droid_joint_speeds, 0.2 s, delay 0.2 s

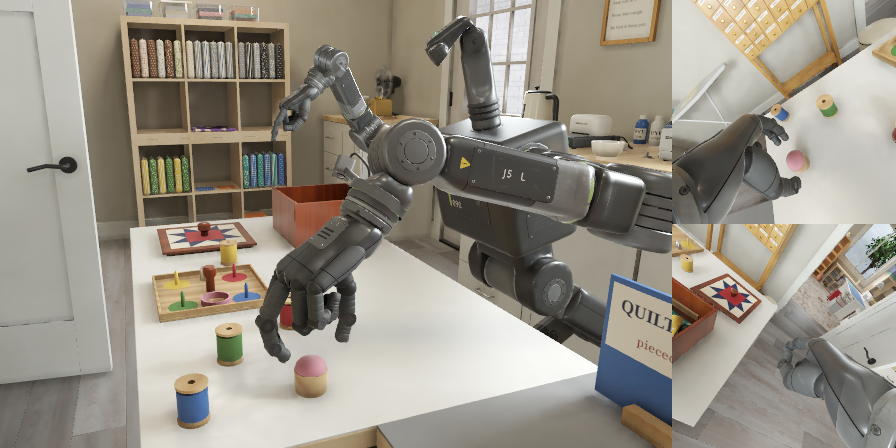R joints 130 86 -65 118 95 -101 31, 401 -395 193, 0 -1 -100, 100 1 0, 0, tips 33 78 94, 29 110 121, 6 40 64, -10 37 59, -22 38 55. L joints 116 65 -87 78 78 -69 22, 637 465 61, 0 0 -100, -99 -13 0, 58, tips 15 -10 124, 24 -83 125, 6 -84 125, -10 -40 66, -21 -39 60. Torso joints 119. Base. Camera 798 966 328, -34 -91 -25, -94 35 0

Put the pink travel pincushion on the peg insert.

[0.00, 0.00, 0.00, 0.00, 0.00, 0.00, 0.00, 1.00, 0.000, 0.000, 0.000, 0.000, 0.000, 0.000, 0.000, 0.000, 0.000, 0.000, 0.000, 0.000, 0.000, 0.000, 0.000, -0.11, 0.01, 0.01, 0.01, -0.04, 0.09, 0.02, 0.71, 0.000, -0.019, 0.001, 0.000, 0.019, 0.001, 0.000, 0.028, 0.001, 0.000, 0.000, 0.000, 0.000, 0.000, 0.000, -0.001, 0.000, 0.000, 0.00]
